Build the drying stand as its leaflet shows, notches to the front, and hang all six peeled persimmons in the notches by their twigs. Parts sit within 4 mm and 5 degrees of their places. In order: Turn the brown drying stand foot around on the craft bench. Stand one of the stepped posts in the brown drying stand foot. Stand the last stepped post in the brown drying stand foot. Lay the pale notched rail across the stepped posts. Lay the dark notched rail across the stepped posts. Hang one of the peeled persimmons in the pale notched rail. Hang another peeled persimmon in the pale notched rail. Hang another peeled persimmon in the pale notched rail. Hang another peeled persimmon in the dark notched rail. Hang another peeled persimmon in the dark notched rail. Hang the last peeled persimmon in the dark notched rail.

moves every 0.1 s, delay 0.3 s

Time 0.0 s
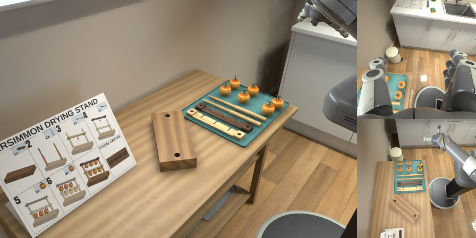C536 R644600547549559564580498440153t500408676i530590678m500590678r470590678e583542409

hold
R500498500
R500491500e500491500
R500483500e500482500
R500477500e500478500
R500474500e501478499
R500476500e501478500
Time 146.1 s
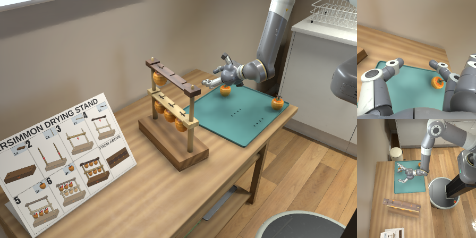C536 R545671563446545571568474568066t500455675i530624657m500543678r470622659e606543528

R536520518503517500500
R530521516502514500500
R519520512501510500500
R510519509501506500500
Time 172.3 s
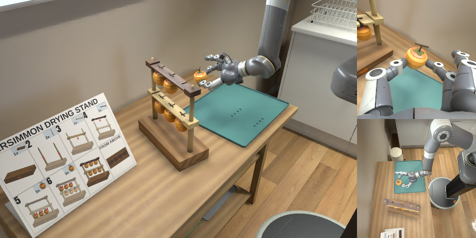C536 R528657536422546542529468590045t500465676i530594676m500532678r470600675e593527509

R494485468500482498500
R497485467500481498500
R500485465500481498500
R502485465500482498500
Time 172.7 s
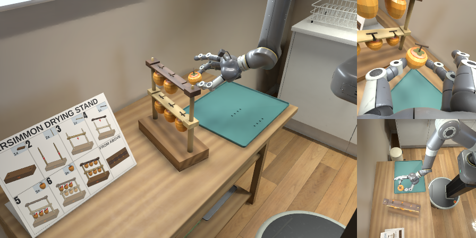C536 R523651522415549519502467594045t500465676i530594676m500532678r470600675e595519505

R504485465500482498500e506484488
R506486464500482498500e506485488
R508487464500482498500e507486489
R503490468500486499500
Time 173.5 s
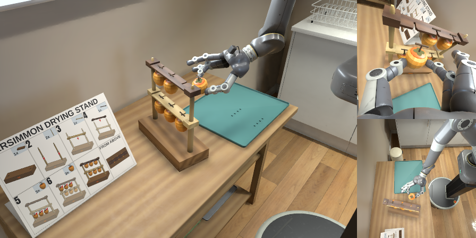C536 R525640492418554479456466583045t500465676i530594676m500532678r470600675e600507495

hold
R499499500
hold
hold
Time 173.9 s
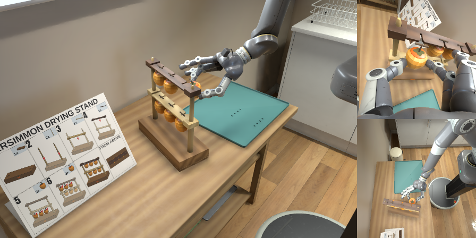C536 R520640487419554477454467582045t500465676i530594676m500532678r470600675e598507493

hold
R496497498499500501500
R492494495
R490496494
R490499493
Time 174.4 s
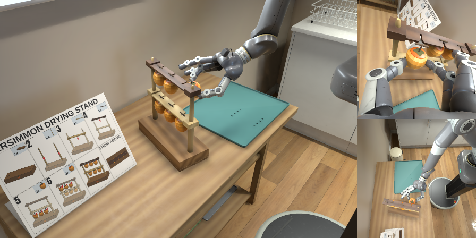C536 R518639486419553477455467583045t500465676i530594676m500532678r470600675e598507493

R491500493e494501493
R491500493
R493501495
R496503497
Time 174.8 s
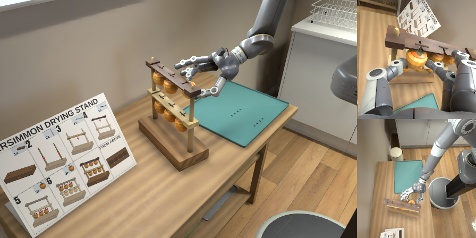C536 R514639483419553477454467583045t500465676i530594676m500532678r470600675e596507491

R499502499
hold
hold
R500501500
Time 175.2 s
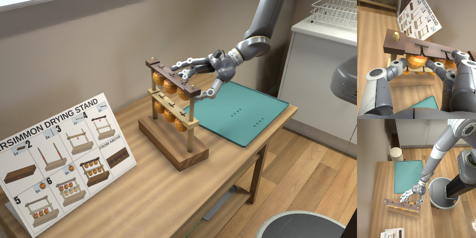C536 R512640482419553477455467583045t500465676i530594676m500532678r470600675e594508490

R500502500
hold
Rt500506498m500491498
Rt500502500m500497500
Rt500499500m500501500
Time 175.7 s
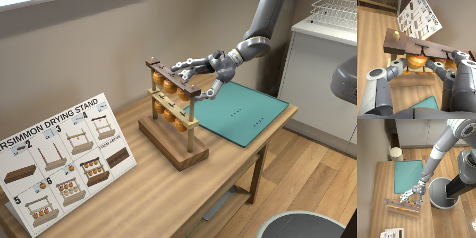C536 R512640482419553477455467583045t500465676i530594676m500532678r470600675e594508490

Rt500498500m500502500
Rt500497500m500503500
Rt500496500m500504500
Rt500496500i500515492m500504500r500512492
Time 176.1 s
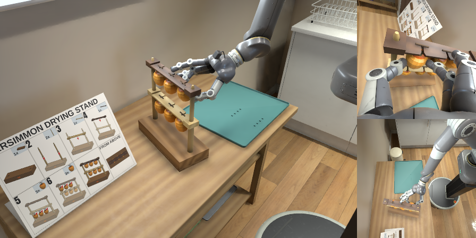C536 R512640482419553477455467583048t500463676i530594676m500534678r470600675e594508490

Ri500517491r500518488
Ri500517490m500502500r500519487
Ri500516489r500514489
R501500501i500514490r500508493
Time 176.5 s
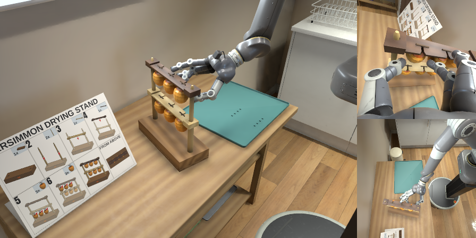C536 R512640482419553477455467583055t500460676i530601673m500538678r470605672e594508490

R508500506i500510492r500505496
R518500512r500503497
R527498519i500502498
R534495523t500496500i500504496m500504500e516493512
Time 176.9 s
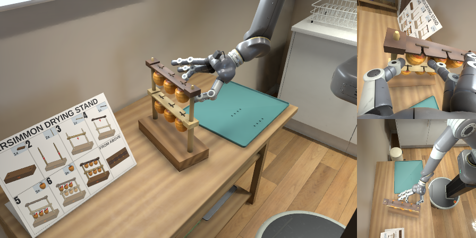C536 R513640483419553477455467583057t500459676i530623659m500539678r470623658e595508491

R536488521500499500500t500489500m500510500r500505496e521487507
R536480517t500490500m500510500r500505496e526481502
R533474512i500505496e528477496
R528473509
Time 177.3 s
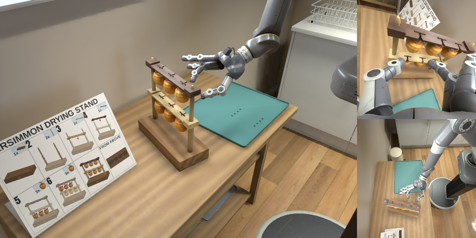C536 R525639491419553477455467583060t500457676i530621660m500541678r470620661e602505495

R521479506i500503497
R513486504
R506493502
hold
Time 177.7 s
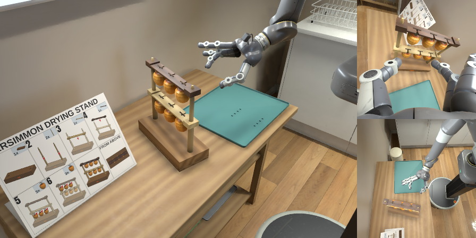C536 R539628496419553477455466583077t500449676i530625657m500549678r470624657e613495492

hold
hold
hold
hold
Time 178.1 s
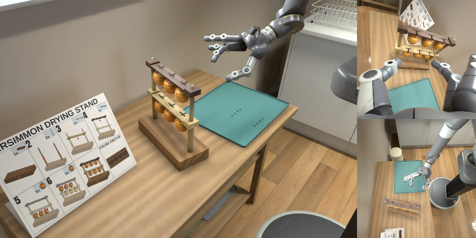C536 R541625497419553477454467582077t500449676i530625657m500549678r470625657e615493492

hold
hold
hold
hold
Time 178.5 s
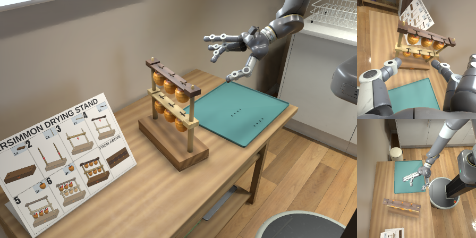C536 R541625497419553476454467582077t500449676i530625657m500549678r470625657e615493492

hold
hold
hold
hold
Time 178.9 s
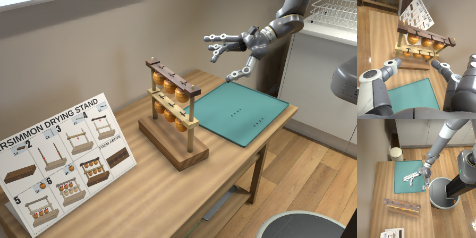C536 R541625497419553476454467582077t500449676i530625657m500549678r470625657e615493492

done
